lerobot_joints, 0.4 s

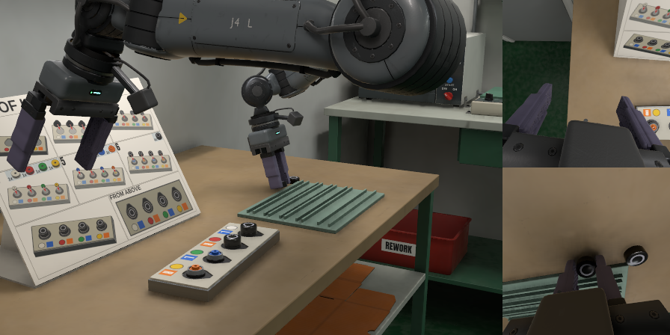R joints 13 18 15 51 -53 -80 31, 370 -429 19, -28 0 -96, 0 -100 0, 28. L joints -34 13 0 133 0 -74 0, 326 295 228, 42 11 -90, -12 -98 -18, 94. Torso joints 692. Base. Camera -308 916 430, 47 -85 -24, -87 -49 0
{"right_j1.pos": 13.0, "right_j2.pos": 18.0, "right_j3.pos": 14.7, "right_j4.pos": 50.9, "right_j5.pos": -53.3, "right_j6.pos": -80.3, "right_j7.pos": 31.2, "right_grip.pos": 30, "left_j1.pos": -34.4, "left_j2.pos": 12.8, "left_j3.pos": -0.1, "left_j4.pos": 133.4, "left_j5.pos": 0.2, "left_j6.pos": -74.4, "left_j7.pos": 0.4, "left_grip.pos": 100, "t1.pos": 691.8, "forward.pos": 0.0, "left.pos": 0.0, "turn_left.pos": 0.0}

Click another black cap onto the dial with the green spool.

{"right_j1.pos": 12.4, "right_j2.pos": 16.0, "right_j3.pos": 19.8, "right_j4.pos": 55.7, "right_j5.pos": -58.2, "right_j6.pos": -85.0, "right_j7.pos": 33.1, "right_grip.pos": 1, "left_j1.pos": -34.4, "left_j2.pos": 12.7, "left_j3.pos": -0.1, "left_j4.pos": 133.4, "left_j5.pos": 0.2, "left_j6.pos": -74.4, "left_j7.pos": 0.3, "left_grip.pos": 100, "t1.pos": 691.8, "forward.pos": -0.1, "left.pos": -0.2, "turn_left.pos": 0.0}
